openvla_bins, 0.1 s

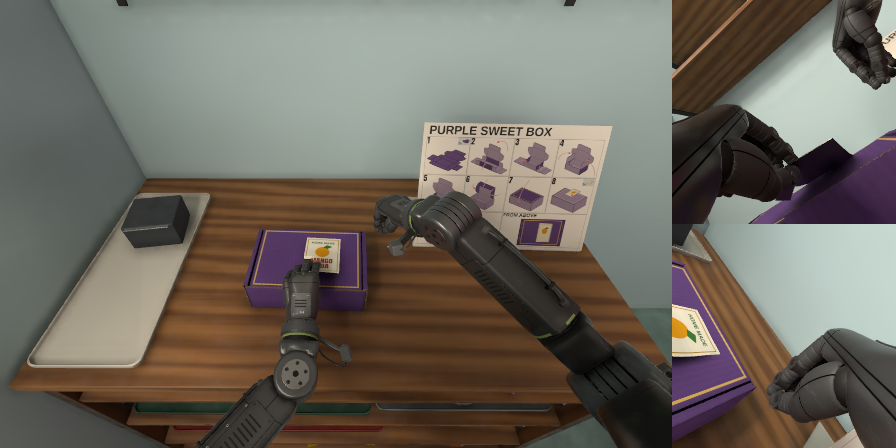R 95 10 660, -12 50 86, -44 -80 41, 0, tips 12 37 104, 18 44 106, 3 43 105, -10 42 102, -23 44 92. L -43 94 633, 7 -31 95, 5 95 31, 0, tips 15 -38 103, 19 -48 106, 4 -44 104, -8 -34 55, -18 -33 50. Base. Camera 1467, 0 -69 -72

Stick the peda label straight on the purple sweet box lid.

128 128 128 128 128 128 0 128 128 128 128 128 128 128 128 128 128 128 128 128 128 128 127 128 128 128 128 128 0 128 128 128 128 128 128 128 128 128 128 128 128 128 128 128 128 128 128
